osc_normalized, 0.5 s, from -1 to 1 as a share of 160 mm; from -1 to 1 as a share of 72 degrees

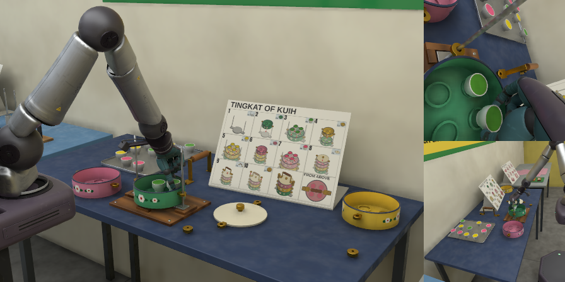R 501 -93 71, 12 -26 -96, 79 61 -7, 23, tips 15 21 124, 15 73 125, 6 45 63, -10 42 56, -22 42 51. Base. Camera -591 -1074 659, 76 58 -30, 60 -80 -1

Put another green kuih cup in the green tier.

[0.000, 0.001, -0.061, 0.000, 0.000, 0.000, 0.84, 0.000, 0.000, 0.000, 0.000, 0.000, 0.000, 0.000, 0.000, 0.000, 0.000, 0.000, 0.000, 0.000, 0.000, 0.000, 0.000, 0.000, 0.000]
